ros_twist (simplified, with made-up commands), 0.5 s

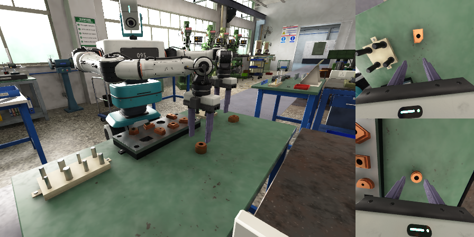R 554 19 887, -1 -1 -100, 99 17 -1, 64. L 425 300 906, 0 -1 -100, 100 -2 0, 54. Base. Camera 966 -387 1184, -75 55 -36, 60 80 -2

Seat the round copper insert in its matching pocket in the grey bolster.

right_twist: {linear: {x: 0.007, y: 0.008, z: -0.015}, angular: {x: 0.00, y: 0.00, z: 0.00}}
right_gripper: {position: 0.064}
left_twist: {linear: {x: 0.053, y: 0.155, z: -0.030}, angular: {x: 0.00, y: 0.00, z: -0.09}}
left_gripper: {position: 0.054}
cmd_vel: {linear: {x: 0.000, y: 0.000}, angular: {z: 0.000}}
